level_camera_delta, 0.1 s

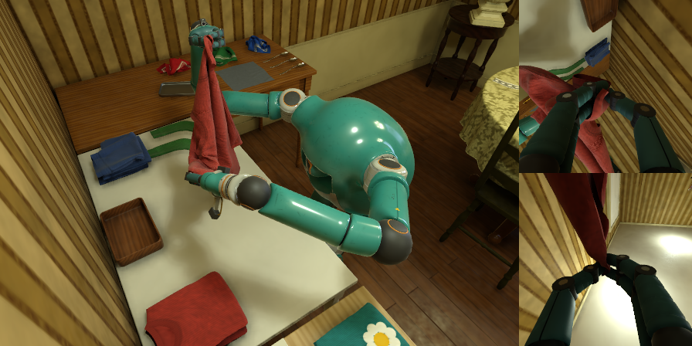R -129 366 839, 24 -30 -92, 97 0 25, 0, tips 0 -7 146, 12 5 147, -12 5 148. L -177 631 618, -69 41 60, -69 -63 -37, 0, tips 0 4 145, 12 -4 147, -12 -5 148. Base. Camera 958, 0 71 71, 100 1 0

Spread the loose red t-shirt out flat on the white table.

R496511500500511500500t500531480i500476486m500474485 L500486476486496503500t500470480i500525485m500527484 B500500500
